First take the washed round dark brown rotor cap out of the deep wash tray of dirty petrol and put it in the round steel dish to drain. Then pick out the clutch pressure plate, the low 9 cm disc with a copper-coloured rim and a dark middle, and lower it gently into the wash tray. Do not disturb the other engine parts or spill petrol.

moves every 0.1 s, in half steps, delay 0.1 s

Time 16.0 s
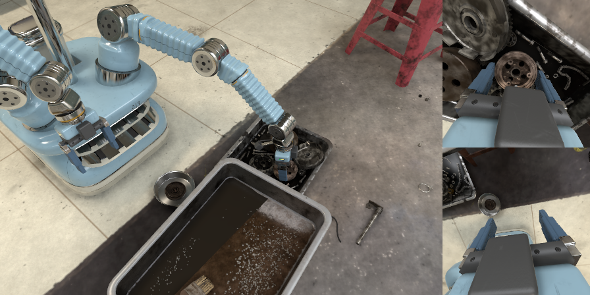C550 R413680385522596481434500425094e339576411 L553762436517598497472502404088e486660474

L491406496500504500500
L487398491498506500500
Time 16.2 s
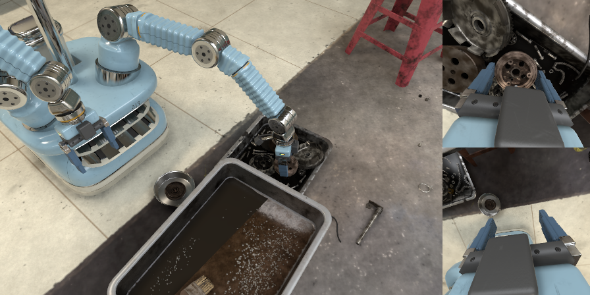C550 R413680385522596481434500425094e339576411 L553754436517598496471502404088e486651475

L485390485498508500500
L480388476498510498500
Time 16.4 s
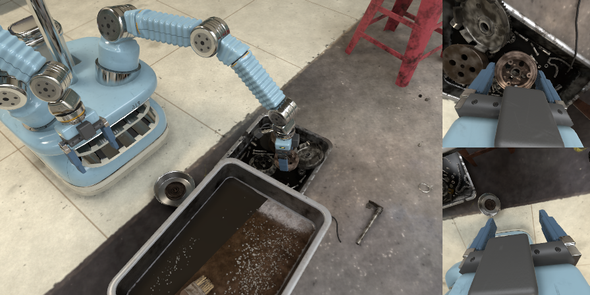C550 R413680385522596481434500425094e339576411 L551743435518598495469501405088e485641476

L475388469500510498500
L471390460498508498500
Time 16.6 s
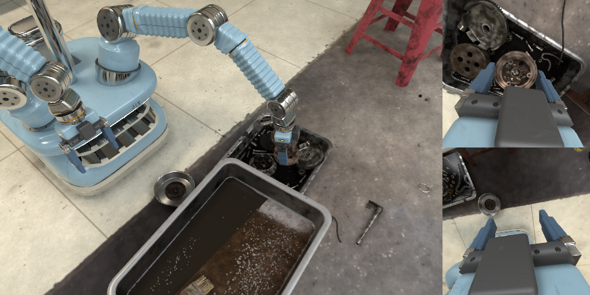C550 R413680385522596481434500425094e339576411 L549733433518598494466501406088e482632476

L468396455498508500500
L463400446498508500500
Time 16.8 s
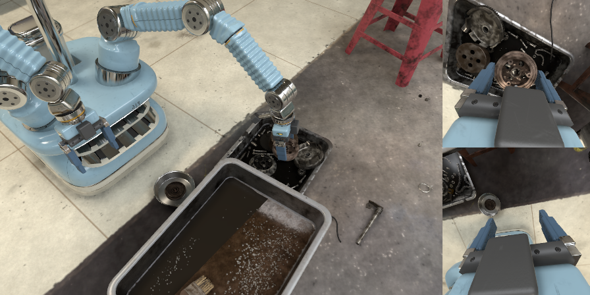C550 R413680385522596481434500425094e339576411 L547722429519598493464501407088e479625475

L458406441500510500500
L454410432498510498500
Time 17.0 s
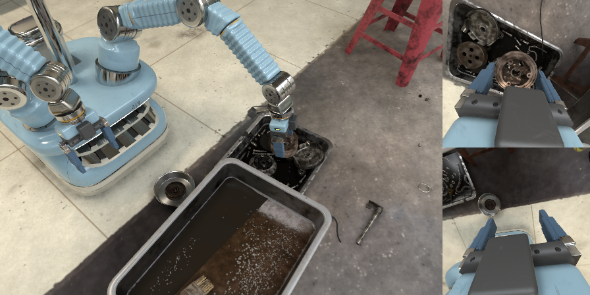C550 R413680385522596481434500425094e339576411 L543713423519598492461500408088e476620474

L453418428498510498500
L450424421498508498500
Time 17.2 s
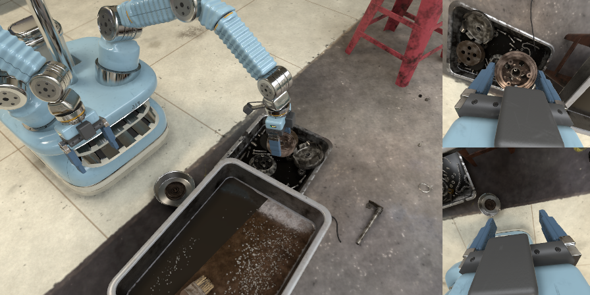C550 R413680385522596481434500425094e339576411 L540706419519598492459500409088e474618473

L449434417498508498500
L444448412498508498500
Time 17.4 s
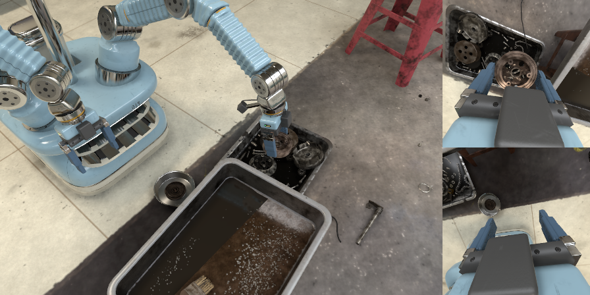C550 R413680385522596481434500425094e339576411 L534697410519598491456500410088e469615469

L441462405498510498500
L439478403498510500500
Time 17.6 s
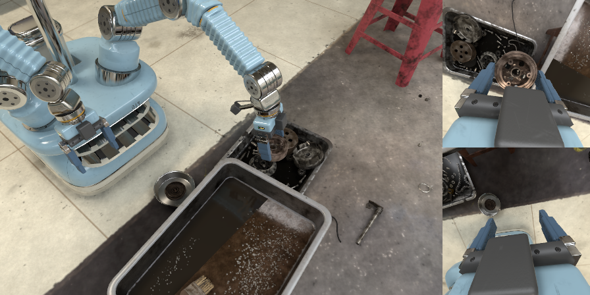C550 R413680385522596481434500425094e339576411 L528692401520597490453500412088e466615464

L438490401498510500500
L438502399498508498500
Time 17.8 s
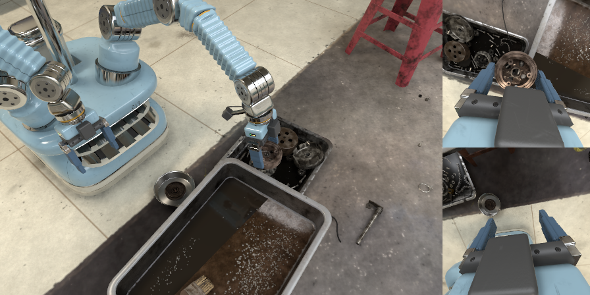C550 R413680385522596481434500425094e339576411 L522690391519597489450500413088e463618459

L440512399498508498500
L443530406498508498500
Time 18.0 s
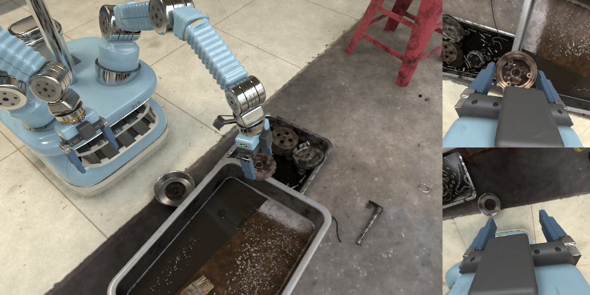C550 R413680385522596481434500425094e339576411 L516691381520597488448500415088e460623453

L447548413496510497500
L458570431496510497500
